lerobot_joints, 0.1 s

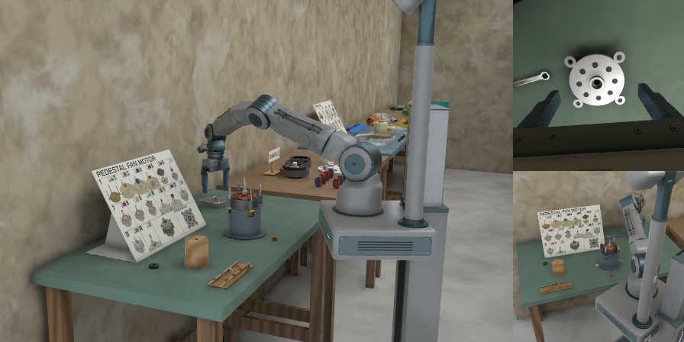R joints 29 65 -35 58 35 66 -21, 545 -474 896, 1 -1 -100, -64 -77 0, 110. Torso joints 549. Base. Camera 417 1822 1450, -2 -98 -21, -100 1 1
{"j1.pos": 28.9, "j2.pos": 65.0, "j3.pos": -35.0, "j4.pos": 57.7, "j5.pos": 34.6, "j6.pos": 65.6, "j7.pos": -21.2, "grip.pos": 100, "t1.pos": 549.3, "forward.pos": 0.0, "left.pos": 0.0, "turn_left.pos": 0.0}

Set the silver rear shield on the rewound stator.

{"j1.pos": 28.8, "j2.pos": 65.6, "j3.pos": -34.7, "j4.pos": 57.9, "j5.pos": 34.7, "j6.pos": 64.7, "j7.pos": -21.2, "grip.pos": 100, "t1.pos": 549.2, "forward.pos": 0.0, "left.pos": 0.0, "turn_left.pos": 0.0}
